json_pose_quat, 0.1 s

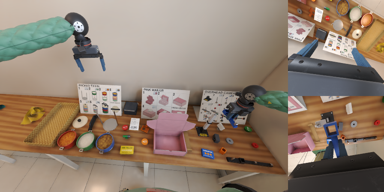R 496 -587 299, 0 0 -100, -11 -99 1, 17. L 699 243 565, 0 0 -100, 0 100 0, 110. Base. Camera 144 -8 865, 72 -5 -69, -7 -100 0
{"right": {"position": [0.496, -0.587, 0.299], "rotation": [0.003, 0.999, -0.054, -0.002], "gripper": 0.017}, "left": {"position": [0.699, 0.243, 0.565], "rotation": [0.001, 0.001, -1.000, -0.001], "gripper": 0.110}, "base": [0.000, 0.000, 0.000]}

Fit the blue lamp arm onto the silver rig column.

{"right": {"position": [0.498, -0.582, 0.301], "rotation": [0.002, 0.998, -0.067, -0.003], "gripper": 0.000}, "base": [0.000, 0.000, 0.001]}
